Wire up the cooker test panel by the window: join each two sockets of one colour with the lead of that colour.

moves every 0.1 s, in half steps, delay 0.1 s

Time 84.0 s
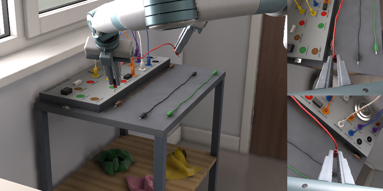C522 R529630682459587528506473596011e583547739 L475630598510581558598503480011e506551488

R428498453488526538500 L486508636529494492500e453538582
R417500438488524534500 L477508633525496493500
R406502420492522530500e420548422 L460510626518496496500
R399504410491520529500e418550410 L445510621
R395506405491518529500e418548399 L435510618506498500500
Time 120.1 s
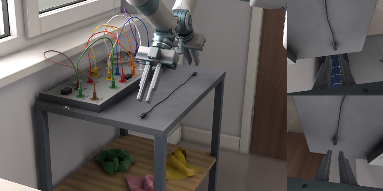C522 R550646697530575559411500545019e565551720 L498646595470576442589501454019e491544571

hold
hold
R503514497 L502514499
R505530496 L504530499498502501500
R505548496500502500500 L503548497
R505554496 L505554496
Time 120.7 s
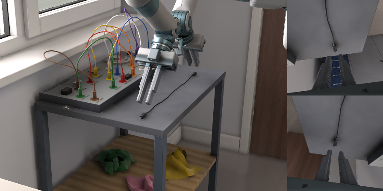C522 R550649696530575559411500545019e564554720 L498649594470576442589500454019e491548572

R503544497 L504544499
R503530497 L504530499
hold
R502506499
hold
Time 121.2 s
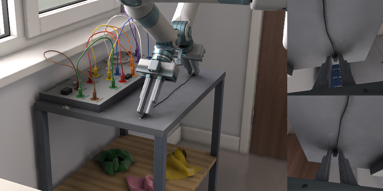C522 R551657696530575559411500546019e564559719 L498657594469575442589500454019e491553573

R502500499500500500481 L502500499502500499481
hold
hold
L502498499500500500500
hold
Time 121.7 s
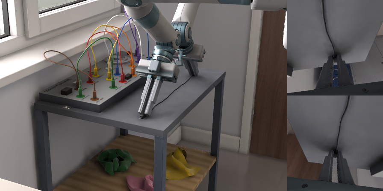C522 R551657696530575559411500546011e564559719 L498657594470576442589500454011e491553573

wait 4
R501498497
hold
hold
R502484499495500504500 L502484499506498500500
R503468501490502508500 L503466503514496497500
R503446509480504515500 L507444513526492495500
R507434521473506520500 L509432526534488494500e489440427
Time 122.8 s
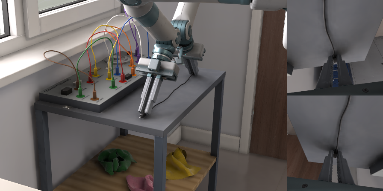C522 R551654696528578556411499546011e567556723 L498654594471578445589502455011e490549568

R509432537466506525500 L513432544542486494500e493442432
R514438552464506525500 L517436560544484493500
R515444560462508526500 L520442569546484492500
R515448562462508526500 L521448571546484492500
R514448563463508528500 L519448572547486494500
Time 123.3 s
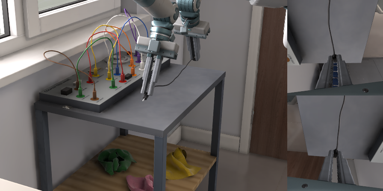C522 R553642705516593534414496551011e592544745 L501641605479593468594509466011e489539554

R513448561463506528500 L519448572547486494500
R512452566465506527500 L519454578548486492500
R513460567465508527500 L521462584548484492500
R511472573463508528500 L519474591548484492500e499518473
R508482578463508528500 L519484595548484492500e499524485
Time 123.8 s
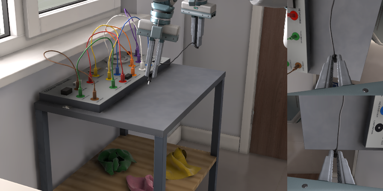C522 R555632718498600508418494557011e628543760 L505632621486599499597514480011e489538545

R509490580463508528500 L518490600548486492500
R507492580463508528500 L517492604548486492500
R507492580463508528500 L519494603549486494500
R507494580465506527500 L517494604547486494500
R506492578466508529500 L519494603547486494500
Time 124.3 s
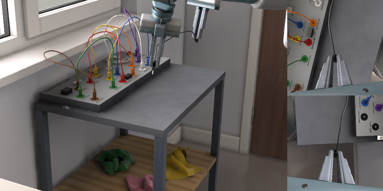C522 R556630735479596481422495563011e655549762 L509630643490595530599512495011e488547544

R502492573466508529500 L519494608546486492500
R484494550467508526500 L521496614542486494500e501568534
R459496523469506526500 L521496622537488496500e503564558
R428502483470506523500e461520503 L522500630530490496500e507560580
R405506453474506522500e438522505 L524502636527492497500e512558595
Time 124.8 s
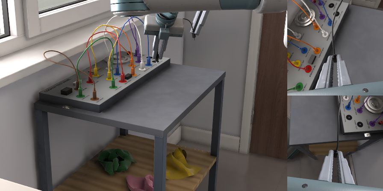C522 R553630746460583461426497568011e661554761 L512630666489583555599508508011e489560553

R391508437475506519500e423524504 L526504639525494498500
R386510434479506518500e411532501 L526504639523494498500
R382512448482504515500e399538497 L523504638522494497500
R379516464487504511500e387536493 L519506638520492497500
R378520477490502508500 L501516631520494497500
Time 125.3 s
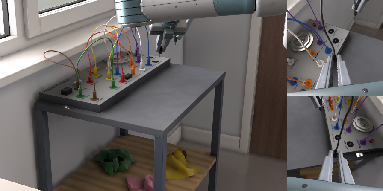C522 R530632736449570449429499570011e643559762 L517631695489573567599503513011e493570574

R380526485494502506500 L485526620518494498500
R403530489 L473538592515496499500
R433536492499502503500 L474546564511496500500
R465532495 L482542534
R486526496 L490534514
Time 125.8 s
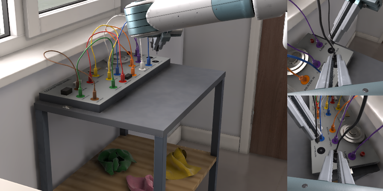C522 R510639733447566447429500571011e626567758 L514638717487566574599500517011e500581586

R497516497
L499508498
hold
hold
hold
